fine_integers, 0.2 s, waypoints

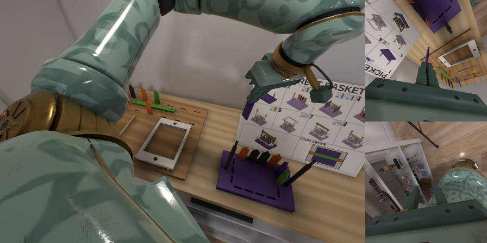R 147 -299 538, 54 37 -76, -69 -32 -65, 34. L 468 224 1104, 11 33 -94, -94 33 1, 4. Base. Head 54 47. Camera 115 64 1370, 40 55 -73, 81 -59 0
14720,-29857,53777,-21047,12864,-3684,3375,46829,22409,110390,-16385,23169,3026,380,0,0,0,9384,8155

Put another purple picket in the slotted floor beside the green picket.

14714,-29847,53790,-21042,12860,-3686,3375,46868,16705,110300,-14197,24509,2617,0,2,12,0,9378,8156
